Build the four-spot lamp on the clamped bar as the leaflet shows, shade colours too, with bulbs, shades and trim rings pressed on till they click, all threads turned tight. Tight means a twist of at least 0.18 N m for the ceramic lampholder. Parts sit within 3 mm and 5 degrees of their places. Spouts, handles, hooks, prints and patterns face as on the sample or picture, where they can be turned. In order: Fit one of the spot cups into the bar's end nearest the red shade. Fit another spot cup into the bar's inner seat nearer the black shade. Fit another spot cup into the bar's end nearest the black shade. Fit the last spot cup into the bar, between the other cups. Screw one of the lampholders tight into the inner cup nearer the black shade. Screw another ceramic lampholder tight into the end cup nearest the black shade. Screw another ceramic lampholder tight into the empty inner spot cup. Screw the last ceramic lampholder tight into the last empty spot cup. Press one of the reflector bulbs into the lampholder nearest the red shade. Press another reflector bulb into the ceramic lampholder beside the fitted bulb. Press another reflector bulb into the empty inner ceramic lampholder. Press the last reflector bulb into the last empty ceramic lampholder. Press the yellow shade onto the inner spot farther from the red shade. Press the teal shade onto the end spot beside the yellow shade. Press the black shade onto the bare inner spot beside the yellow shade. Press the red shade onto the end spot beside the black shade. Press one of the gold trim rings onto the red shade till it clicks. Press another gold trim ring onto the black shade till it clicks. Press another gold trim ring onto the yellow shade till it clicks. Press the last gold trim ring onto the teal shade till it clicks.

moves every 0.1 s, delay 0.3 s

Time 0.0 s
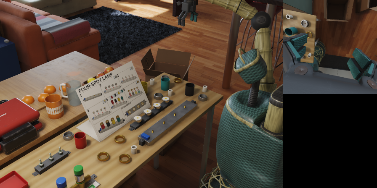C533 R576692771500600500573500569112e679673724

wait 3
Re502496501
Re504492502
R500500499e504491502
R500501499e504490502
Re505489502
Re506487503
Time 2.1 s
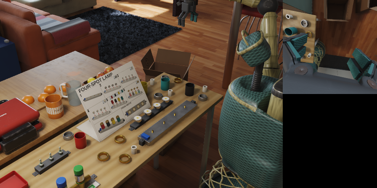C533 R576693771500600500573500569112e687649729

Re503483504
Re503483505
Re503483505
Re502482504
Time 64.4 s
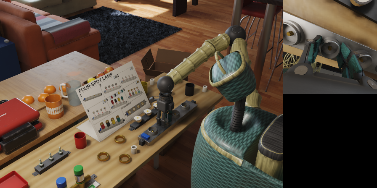C533 R531769603500600500557500582053e627672664

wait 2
R500500500e501504502
R500499500
R500500500
R500501499
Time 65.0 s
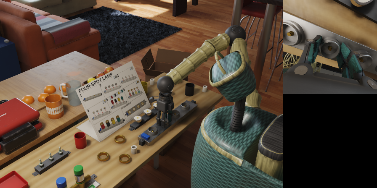C533 R531769603500600500557500582053e627672664

hold
hold
R500501500500500500516
hold
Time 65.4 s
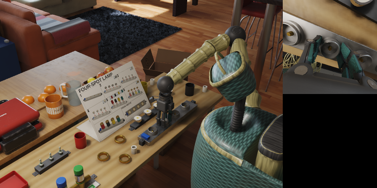C533 R531769603500600500557500582053e627672664

hold
hold
R500498499
R500488499
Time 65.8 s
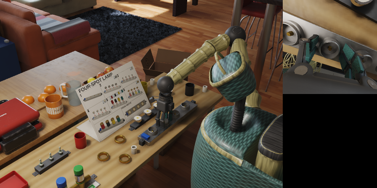C533 R531769603500600500557500582070e627673664

R499476501500500500476
R497468509500497500500e514496497
R495468519500493500500e517502500
R492478535500490500500e517509504
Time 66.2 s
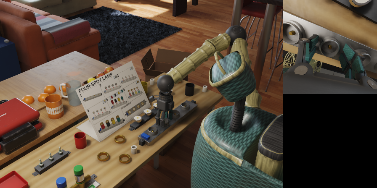C533 R531764604500600500557500582064e629670663

R489488547500488500500e514515507
R488496553500488500500e511518509
R488500556500488500500e507517508
R488501556501487500500e504516508
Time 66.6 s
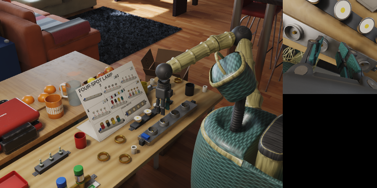C533 R528754617500600500545500589046e636674665

R488502554501487500500e501515507
R487501555501488500500e499513506
R487501555501488500500e496511505
R487501555501488500500e494510505
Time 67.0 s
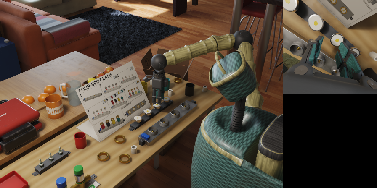C533 R522754641500600499527501596046e639681668

R488502555501487500500e492510505
R488501555501487500500e490510505
R488501555501488500500
R488501555502488500500
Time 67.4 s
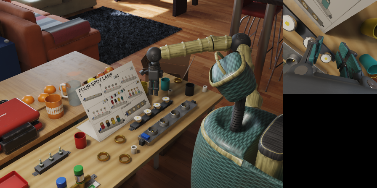C533 R517754665500600499509501600046e636686671

R489501555502487500500
R493501556501487501500e487509504
R498502555501488501500e489512505
R506502553501488500500e494511504
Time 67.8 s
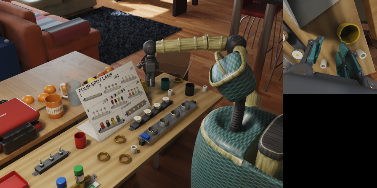C533 R511754692501600499488501599046e630689672

R511503548501489500500e498510504
R512508537501491500500e501511504
R510514526501493500500
R505515514501495500500
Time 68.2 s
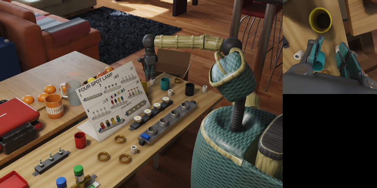C533 R513755712500600499473501596046e627694674

R501511504
R500505500501499500500
hold
hold
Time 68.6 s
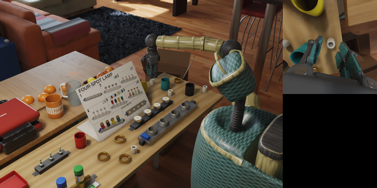C533 R516760719500600499465501594046e628697675

hold
R501506501
R501513502
R501518502
R500517501
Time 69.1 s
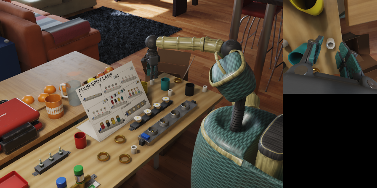C533 R516761719500600500465500594046e628697675

R500513500
R500508499
R500504499
hold
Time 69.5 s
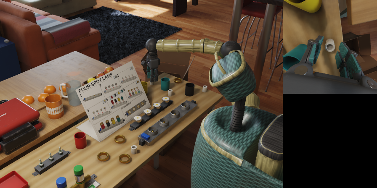C533 R516768720500600500465500594046e627699676

hold
R500499500501500500460
R500499500501500500460
R500499499500500500460
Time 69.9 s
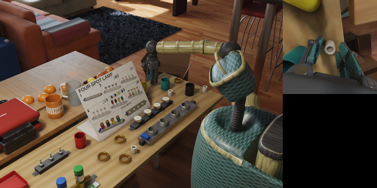C533 R516770720500600500465500594046e628700676

hold
hold
hold
hold
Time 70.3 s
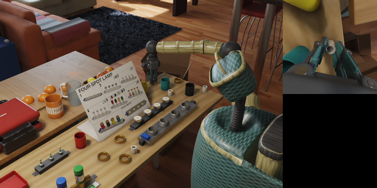C533 R517770720500600500465500594025e628700676

hold
R500488498500499500500e501499500
R500476496500497500500e503494498
R502467487500495500500e508489496
R505466475500492500500e514489496
R509474462500490500500e521491496
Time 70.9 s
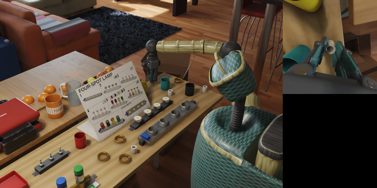C533 R517765720500600500463500593025e628699676

R512485453500490499500e524494496
R513493448499489499500e525498497
R513496446499489500500e524500497
R513497446499489500500e522500497
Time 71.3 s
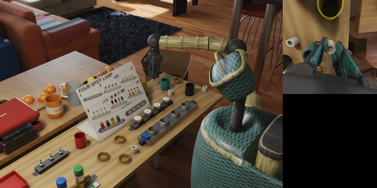C533 R521755705500600501451499587025e637695674

R513497446499489499500e518500497
R513498446499489499500e516500497
R513499445499489500500e515501497
R514498445498489500500e513499497
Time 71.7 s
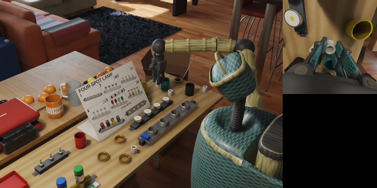C533 R527753682500600502437499578025e647694673

R513497446498490499500e509498498
R513498446499490499500e507498498
R513499446499489500500e505497497
R513498446499489500500e503495497
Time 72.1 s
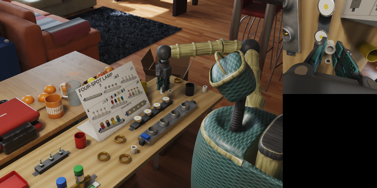C533 R533752659500600501426499567025e653694671

R513497446499489499500e499494498
R512498448499490499500e496493498
R511500453499490500500e496494498
R510502460499492500500e496495499
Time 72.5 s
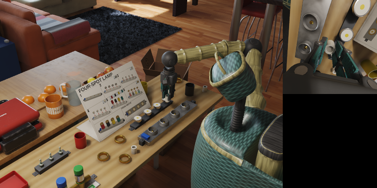C533 R539752636500600501416499554025e654692670

R507504469499494500500
R504505480498496499500
R502505489499498499500
R501504495
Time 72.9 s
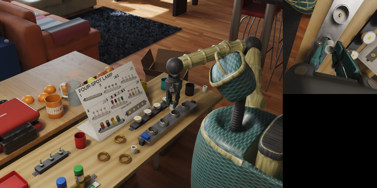C533 R544752619499600501410499544025e652689670

hold
hold
hold
R503502507
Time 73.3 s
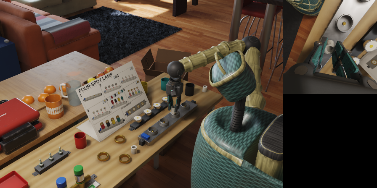C533 R544754616500600501409500542025e651689670

R506505514
R507508515
R506510512
R503510506
R501510501
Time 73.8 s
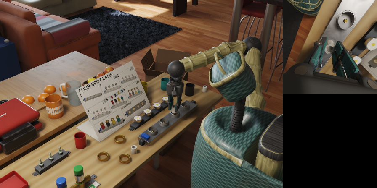C533 R546756620500600500409500542025e656692670

R500511500
R500510500
R500506499
hold
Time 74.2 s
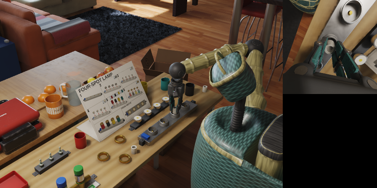C533 R547760623500600501409500542025e657695670

hold
R499502499500521500500e500502501
R499502499500542500500
R499502499500550500500
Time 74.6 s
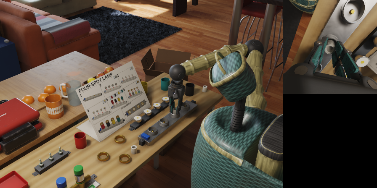C533 R547762623500600501409500542025e657695671

R499502499500552501500e501494498
R499502499500552501500
R499502500500551500500
R499502500500552500500e500493497
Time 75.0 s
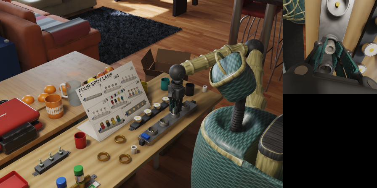C533 R547762623500600500448500585025e657693670

R499502500501552500500
R499502500501552500500e499492497
R499502500501552500500
R499502500501551500500e499491497
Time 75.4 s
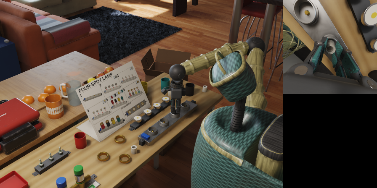C533 R547762623500600500521500598025e657689668

R499502500501552500500
R499502501501552500500
R499502501501552500500e499490496
R499502501501552500500
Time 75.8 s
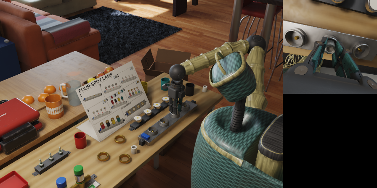C533 R547762622500600500583500556025e657685667

R500502501500553500500e499488494
R500502501501554500500e499487494
R500502501501554500500
R500502501500545500500e498488494
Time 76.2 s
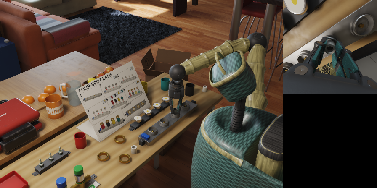C533 R547762622500600500598500482025e657680664

R501502501500525500500
hold
hold
R501502501501501499512
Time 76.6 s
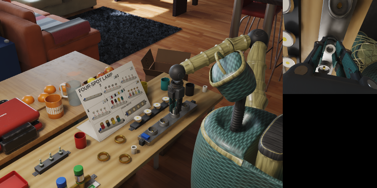C533 R547762622500600500564500423025e657676662

hold
R501502501500500500500
hold
R499499499
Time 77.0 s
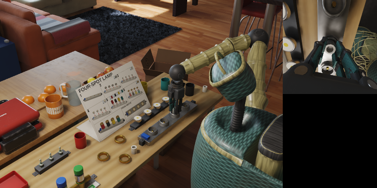C533 R547762622500600500561500421028e657675662

R498497498500494500500
R499496499500485500500e501504502
R501497500500471500500e501510504
R500499500500457500500
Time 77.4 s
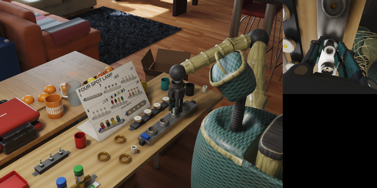C533 R547763623500600500562500422037e657675662

R500500500500450500500e500513506
R499499499500449500500e500514507
R500500500500449500500
R500500500500448500500e500512505
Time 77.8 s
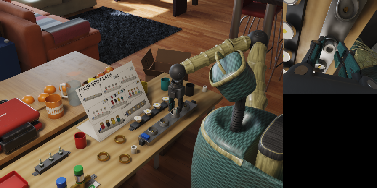C533 R547762623500600500592500462037e658680664

R500500499500448500500
R500500499500448499500e499512506
R500500500500448500500
R499500500500449500500
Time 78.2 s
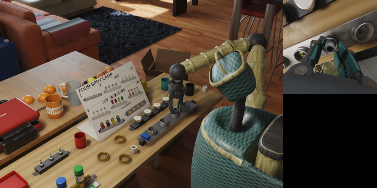C533 R547761623500600500593500537037e658685666

R500500499500448500500e499509504
R499500499500448500500
R500501500500448500500e499511504
R500500500500448500500
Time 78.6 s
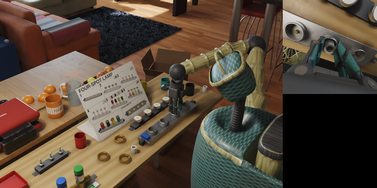C533 R547761623500600500540500592037e657689668

R500500499500449500500
R500499499500449500500e499509503
R500500499500448500500
R500500500500448500500
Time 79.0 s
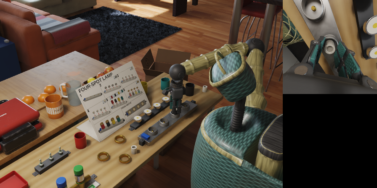C533 R547762623500600500464500593037e657693670

R500500500500448500500e499507502
R499500499500448500500
R499500500500448500500e498509503
R500500500500448500500
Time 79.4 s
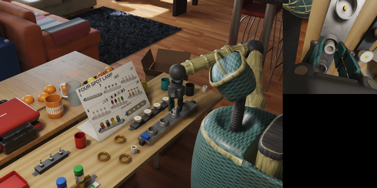C533 R547761623500600500409500541037e657696671

R500500500500449500500
R500500499500449500500e499506502
R500500499500448500500
R500500500500449500500e499508502
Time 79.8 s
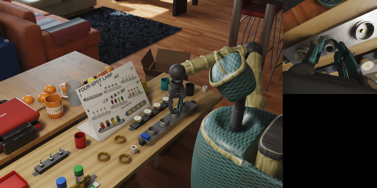C533 R547762623500600500407500464037e657699672

R500500500500466500500
R500499500500487500500
R500499499
R500500499500500499463
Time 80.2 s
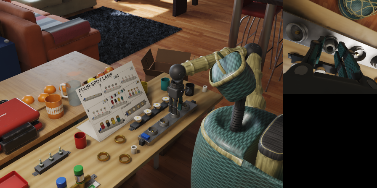C533 R547762623500600500455500411037e657702673

hold
R499500500500500500500
hold
hold
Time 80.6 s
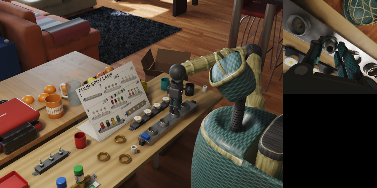C533 R547762623500600500460500408029e656702673

hold
R500500500500521500500
R500500500500543500500
R500500500500550500500e501496498
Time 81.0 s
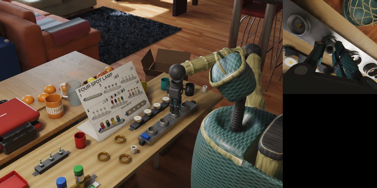C533 R547762623500600500460500408024e656702673

R500500500501551500500
R500500500501551500500
R500500500501551500500e501493498
R500500500501550500500
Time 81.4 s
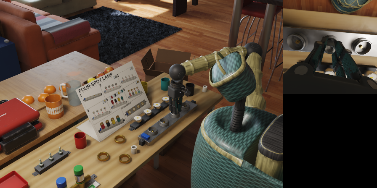C533 R547762623500600500411500455024e657699672

R500500500501551500500e501495499
R500500500501551500500
R500500500501551500500
R500500500501551500500e500492497
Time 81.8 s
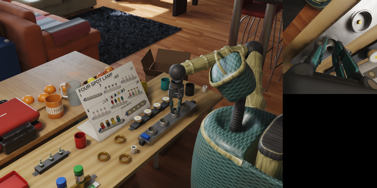C533 R547762623500600500404500530024e657697671

R500499500501550500500
R500499500501550500500e499492497
R500499500501551500500
R500499500501551500500e500492497
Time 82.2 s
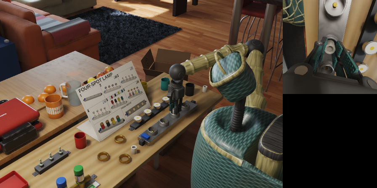C533 R547762623500600499452500587024e658694670

R500499500501551499500
R500499500501551499500
R500499500501551499500e500490497
R500499500501551499500
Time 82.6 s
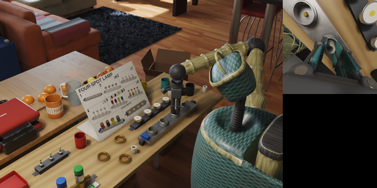C533 R547762623500600499526501597024e658690669

R500499500501552499500e498488496
R500499500501553499500
R500499500501553499500e498487495
R500499500500553499500
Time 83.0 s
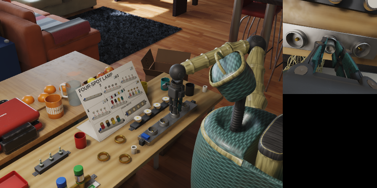C533 R547762623499600500586501551024e658686667

R500499500500553499500e498486494
R500499500500554499500
R500499500500554499500e498486493
R500499500500548499500
